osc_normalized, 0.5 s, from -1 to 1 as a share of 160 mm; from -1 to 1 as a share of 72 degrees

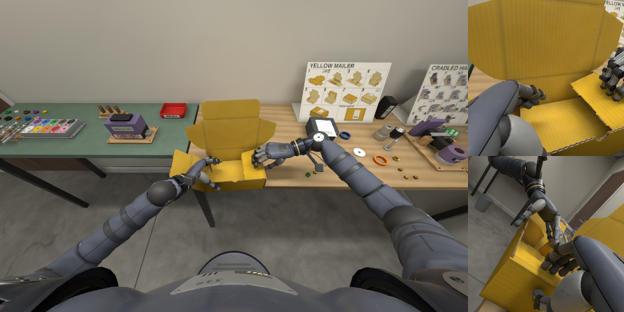R 478 -112 931, -3 48 -87, -6 87 49, 32, tips 16 30 122, 20 75 125, 4 78 125, -13 82 121, -28 83 109. L 442 62 930, 15 -70 -70, -98 -4 -17, 96, tips 15 10 124, 21 -104 125, 4 -105 126, -9 -103 122, -31 -102 104. Base. Head 0 52. Camera 123 0 1454, 62 0 -79, 0 -100 0

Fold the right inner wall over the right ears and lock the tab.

[0.006, 0.002, -0.158, -0.232, -0.015, 0.003, 0.09, 0.001, 0.031, 0.004, 0.004, -0.016, 0.003, 0.000, -0.013, 0.004, 0.000, -0.050, 0.000, 0.000, -0.045, 0.000, 0.000, 0.000, 0.000, 0.000, 0.000, 0.000, -1.00, 0.000, 0.007, 0.000, 0.001, -0.006, -0.005, 0.000, 0.000, 0.000, -0.005, -0.016, 0.001, 0.013, -0.010, -0.013, 0.000, 0.000, 0.000, 0.000, 0.000]
